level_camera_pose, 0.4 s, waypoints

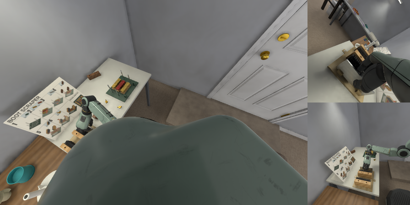R -521 828 211, -26 97 0, -34 -9 -93, 10, tips 20 41 149, 27 70 150, 5 71 150, -16 71 145. Base. Camera 890, 0 89 46, 100 0 0
R370707303474597500466491407010t500500500i500500500m500500500r500500500 B500500500

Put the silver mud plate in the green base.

R370707303474597501464491407000t500506500i500493500m500492500r500492500
